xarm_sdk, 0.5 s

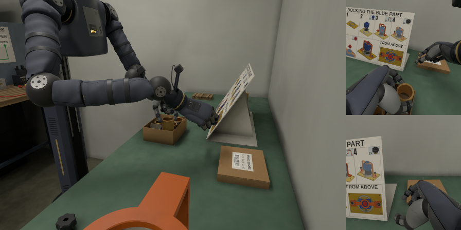R 620 -222 111, 21 64 -74, 95 -31 0, 22, tips 16 21 124, 15 73 125, 6 43 74, -10 41 65, -22 39 59. L 473 -176 96, 28 -57 -77, -90 -44 0, 27, tips 13 -18 124, 14 -74 125, 6 -45 63, -10 -43 56, -22 -42 51. Base. Camera 620 -928 385, -16 93 -34, 99 17 -1
right.set_servo_cartesian([620.0, -222.2, 111.1, -179.7, -42.0, 71.5])
right.set_gripper_position(197)
right.move_thumb(15.5, 21.0, 124.3)
right.move_index(15.4, 73.4, 125.3)
right.move_middle(6.2, 43.1, 74.2)
right.move_ring(-9.7, 40.7, 65.4)
right.move_little(-21.6, 39.5, 59.2)
left.set_servo_cartesian([473.4, -176.3, 96.4, -179.8, -39.9, -64.0])
left.set_gripper_position(237)
left.move_thumb(13.4, -17.8, 124.3)
left.move_index(14.4, -74.3, 125.1)
left.move_middle(6.2, -44.8, 62.6)
left.move_ring(-10.4, -42.5, 55.5)
left.move_little(-21.8, -42.1, 50.7)
base.move(0.0, 0.0, 0.0)

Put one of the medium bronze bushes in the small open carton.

right.set_servo_cartesian([619.6, -221.9, 111.1, -179.7, -42.0, 71.6])
right.set_gripper_position(203)
right.move_thumb(15.3, 21.5, 124.3)
right.move_index(15.3, 73.2, 125.3)
right.move_middle(6.2, 43.2, 74.3)
right.move_ring(-9.7, 40.7, 65.5)
right.move_little(-21.4, 39.5, 59.3)
left.set_servo_cartesian([472.7, -175.9, 84.8, -179.8, -39.9, -64.0])
left.set_gripper_position(100)
left.move_thumb(15.6, -38.9, 120.3)
left.move_index(17.1, -54.5, 120.3)
left.move_middle(6.3, -44.9, 62.6)
left.move_ring(-10.6, -42.8, 55.2)
left.move_little(-21.0, -41.3, 51.2)
